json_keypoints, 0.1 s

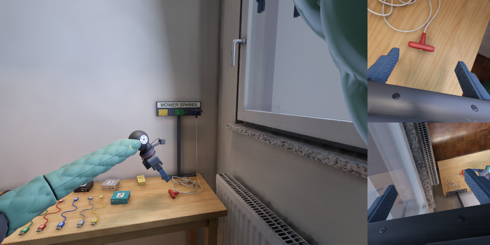R 618 -408 1532, 0 0 -100, 0 100 0, 110. L 954 -113 926, 10 -52 -85, -98 -19 0, 92. Camera 153 -21 1285, 96 -23 -14, -23 -97 0
{"right": {"points": [617.8, -408.1, 1652.0, 617.5, -473.2, 1532.1, 617.6, -343.2, 1532.0]}, "left": {"points": [942.3, -50.2, 1028.1, 899.0, -123.3, 926.6, 1008.8, -102.5, 926.3]}}

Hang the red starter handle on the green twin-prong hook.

{"right": {"points": [617.8, -408.4, 1651.9, 617.7, -473.5, 1532.0, 617.8, -343.5, 1531.9]}, "left": {"points": [958.0, -65.3, 997.1, 915.4, -138.4, 895.4, 1025.1, -117.5, 895.6]}}
